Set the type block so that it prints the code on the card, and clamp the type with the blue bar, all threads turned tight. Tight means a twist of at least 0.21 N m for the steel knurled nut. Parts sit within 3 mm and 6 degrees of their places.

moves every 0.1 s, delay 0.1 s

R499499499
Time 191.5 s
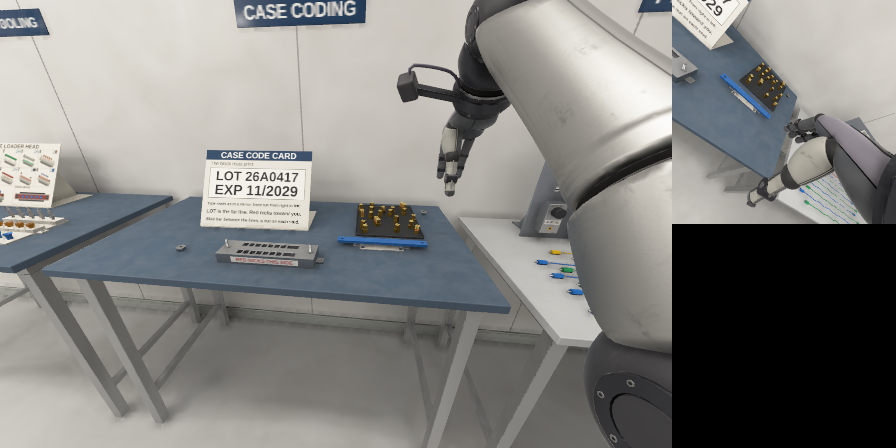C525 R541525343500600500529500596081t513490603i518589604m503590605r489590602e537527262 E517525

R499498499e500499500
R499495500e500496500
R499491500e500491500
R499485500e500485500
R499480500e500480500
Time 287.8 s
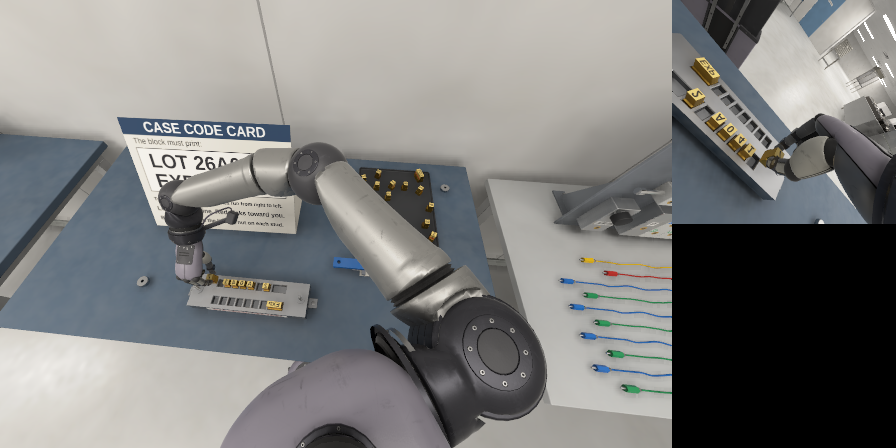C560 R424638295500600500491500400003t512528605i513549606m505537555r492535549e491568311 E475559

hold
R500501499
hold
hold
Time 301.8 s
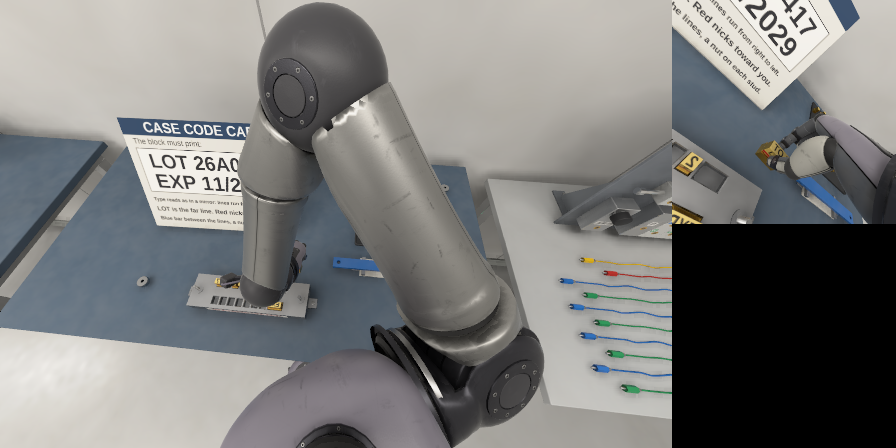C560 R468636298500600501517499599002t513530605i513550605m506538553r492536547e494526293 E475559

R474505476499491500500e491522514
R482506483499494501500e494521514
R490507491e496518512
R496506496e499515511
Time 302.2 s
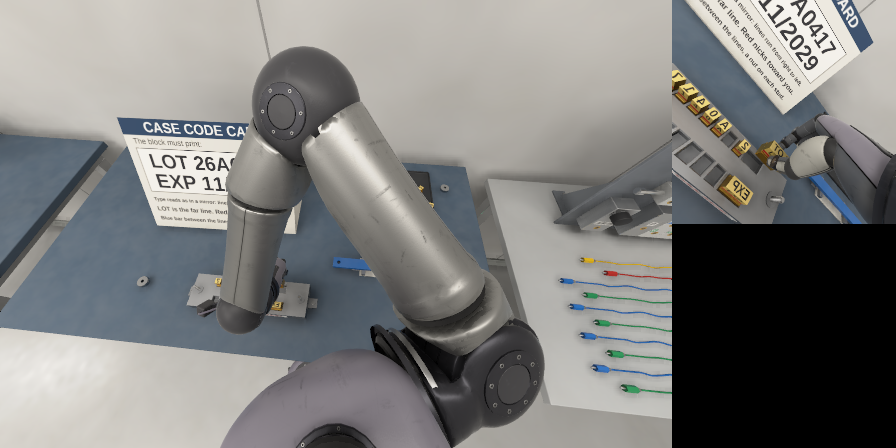C560 R462638292500600500510500599002t513530605i513551605m506538553r492536547e491534298 E475559

R499505499e501513510
R500504500e502510508
Re501506504
hold
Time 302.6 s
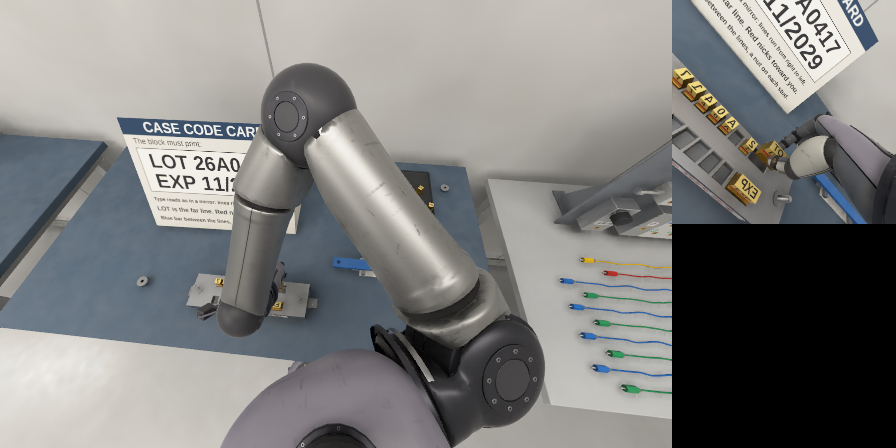C560 R461640292500600500510500599002t513530605i513551605m506538553r492536547e492537301 E475559

hold
R503503499502499505500e502507506
R505506499503499510500e504512511
R505508499502499510500e508520518
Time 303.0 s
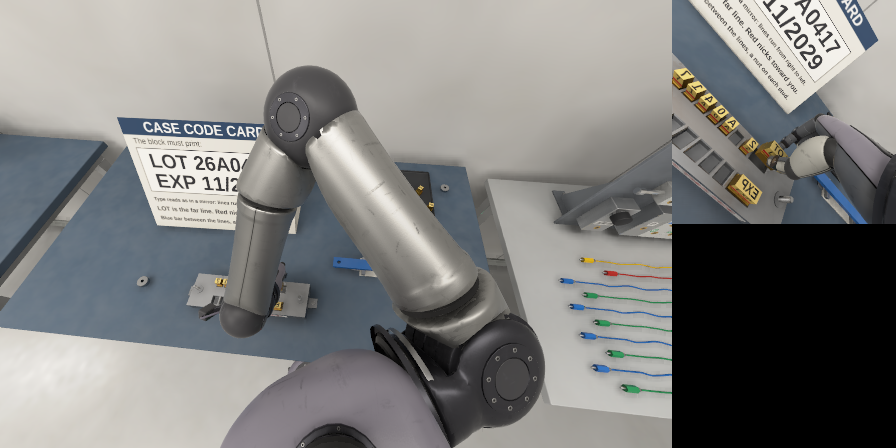C560 R462641292493600502509499600002t513530605i513551605m506538553r492536547e492539303 E475559

R503508499501499507500e510525520
R501508499e508524517
R500507499e505519512
R500505499e502512506
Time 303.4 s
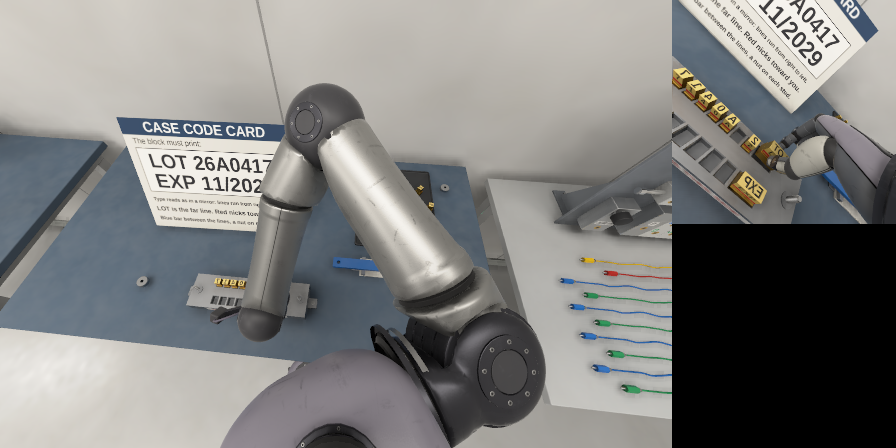C560 R463644292488599502508499600002t513530605i513551605m506538553r492536547e495547309 E475559

R501503499
R502502500t500509497i502490497r500501500
R502501500500500499500
R500500500500500495500
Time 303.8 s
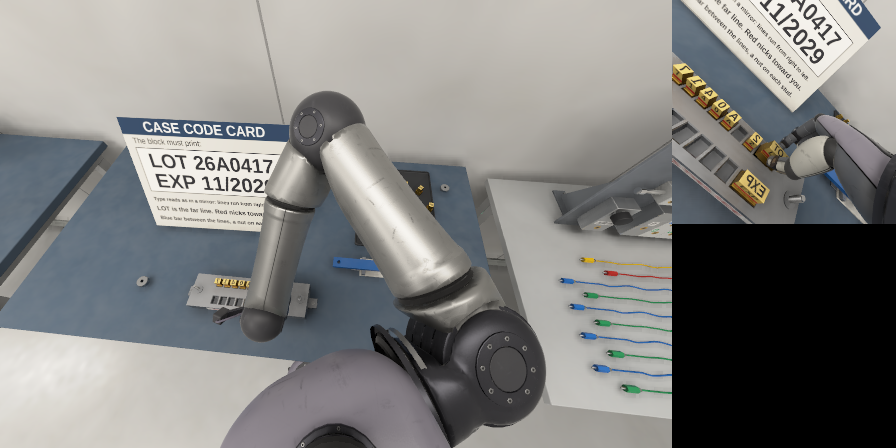C560 R463645292489599502508499600002t513529605i513550605m506538553r492536547e495548310 E475559

R498500499499500492500
R496501499499500490500
R496503500499500490500
R497504500
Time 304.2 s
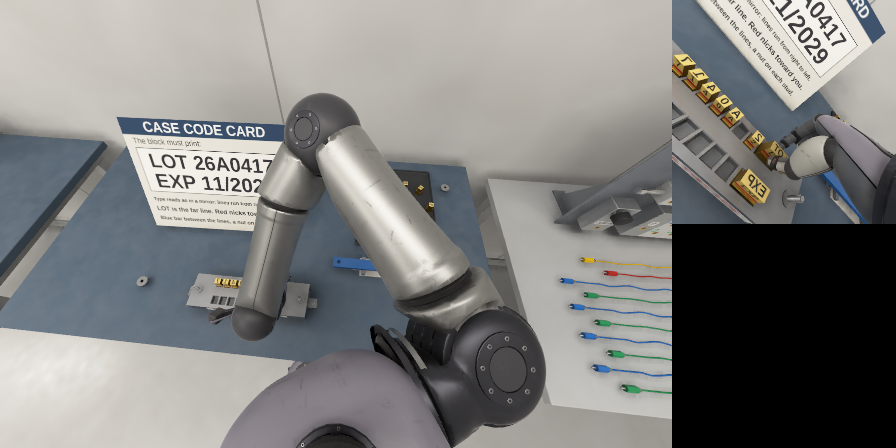C560 R462646292501600501508499600002t513529605i514550605m506538553r492537547e493549308 E475559

R498504499
R499504499
R500504500
R500503500
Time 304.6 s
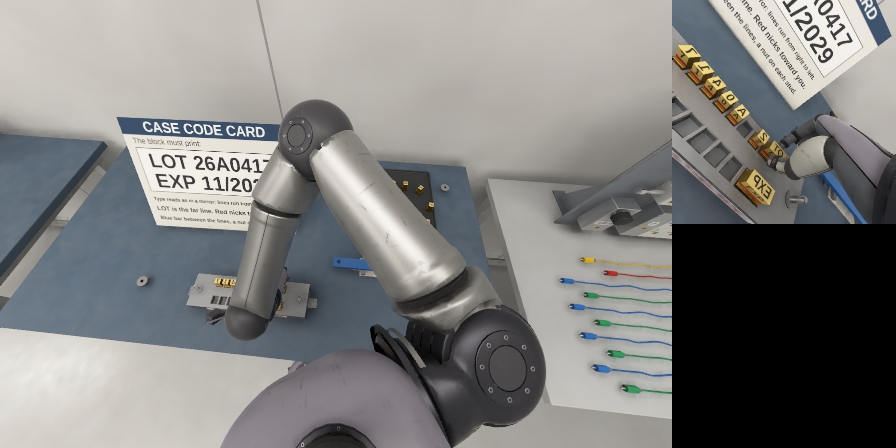C560 R462647292502600501508499600002t513529605i514550605m506538553r492537547e492550308 E475559

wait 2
Rt500507498i500493498
Rt500502499i500498499
Rt500499500i500501500
Rt500498500i500502500
Rt500497500i500503500
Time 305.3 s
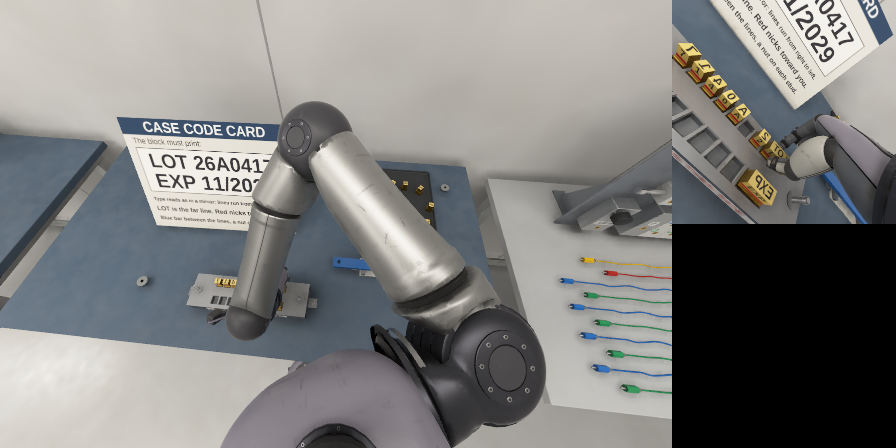C560 R462648292502600501508499600005t513527605i513552605m506538553r492537547e492550308 E475559

Rt500496500i500504500
Rt500496500m500500502r500499504
Rm500499506r500497505
Ri499501500m500498506r500498506
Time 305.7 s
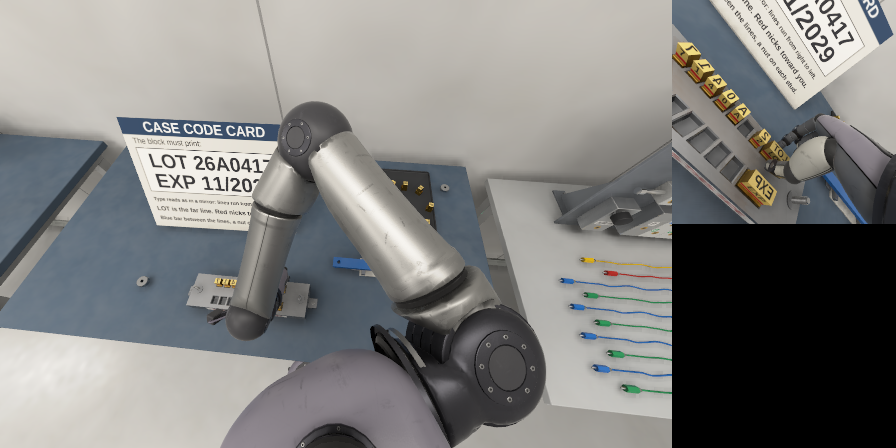C560 R462648292502600501508499600010t512523605i513555605m506537555r492535550e492550308 E475559

Rm500499506r500499505
Rm500500504
R500499499r500500502
R500497499
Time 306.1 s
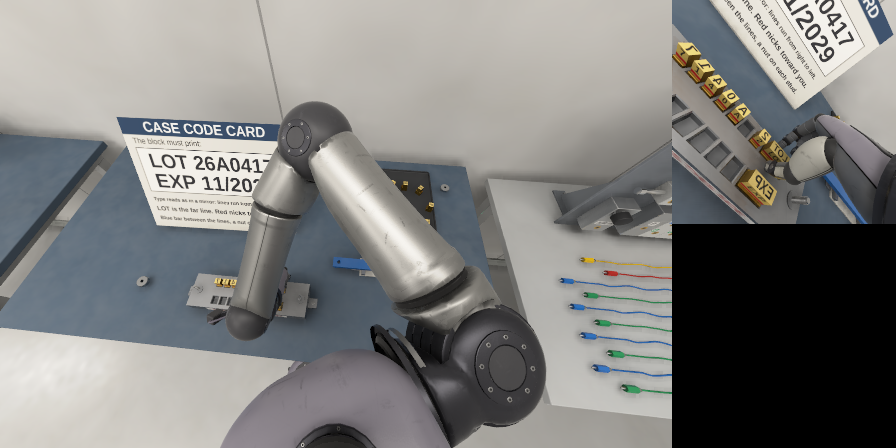C560 R462648292502600501508499600011t512523605i512556605m506536561r492534555e492550308 E475559

R500490499r500500501
R501483501
R509480510
R519481520
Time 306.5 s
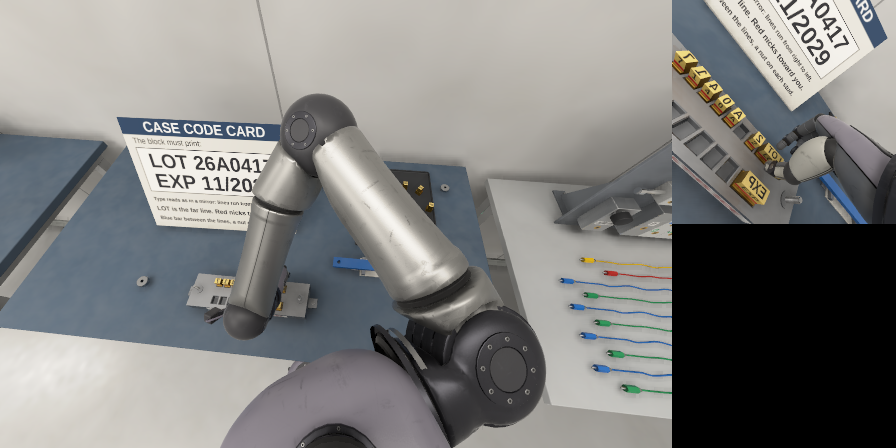C560 R463643293502600501508499600011t512523605i512556605m506536562r492534555e495546308 E475559

R530485532500498499500e542480515
R538489539500497500500
R542493543500496500500
R544495545500495500500
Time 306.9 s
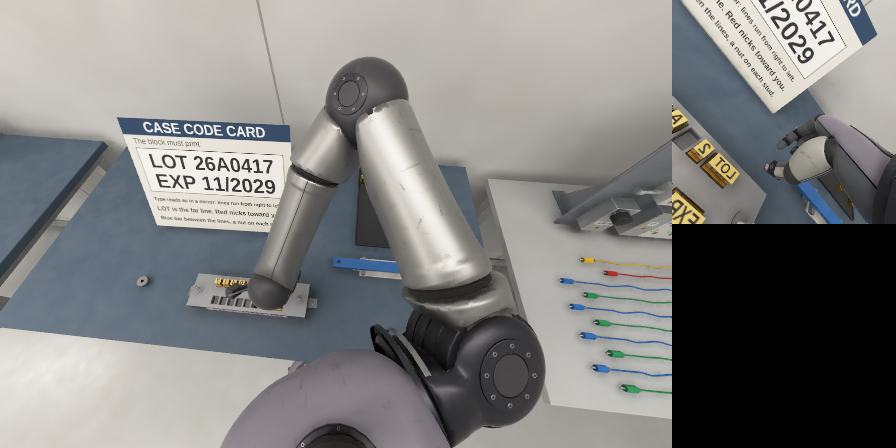C560 R475639306502600501505499600011t512523605i512556605m506536562r492534555e511539313 E475559

R543496545500494500500
R543497545500493500500
R544498545500491500500
R544498545500490500500
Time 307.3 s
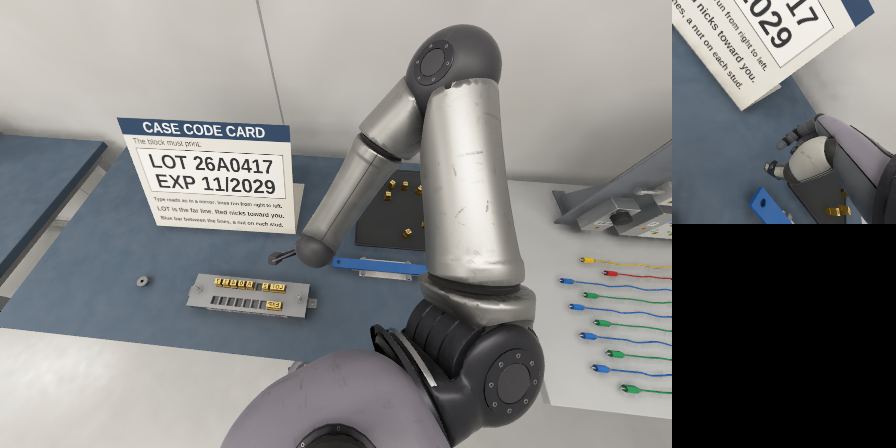C560 R490638323501600501497499600011t512523605i512556605m506536562r492534555e533534314 E475559

R544499545501489500500
R543499545501488500500
R543500545500487500500
R543500545500486500500
